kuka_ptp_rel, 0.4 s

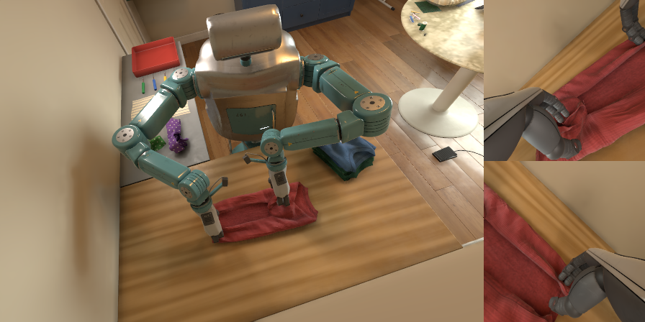R joints 104 35 -90 95 71 -73 50, 598 -138 34, -24 -5 -97, 95 21 -25, 34, tips 15 23 124, 21 71 125, 4 72 125. L joints 118 24 -104 117 70 -88 115, 496 75 46, -16 -6 -99, -93 -34 17, 44, tips 15 -17 124, 22 -77 125, 4 -76 125. Torso joints 151. Base. Camera 854 36 818, -55 -9 -83, 1 99 -12

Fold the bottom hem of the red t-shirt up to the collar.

R: PTP_REL {A1 0.01, A2 1.95, A3 0.15, A4 4.08, A5 -0.33, A6 -1.00, A7 1.92}
R: GRIP(33.3)
L: PTP_REL {A1 0.24, A2 -1.15, A3 0.94, A4 2.52, A5 0.86, A6 -1.82, A7 3.17}
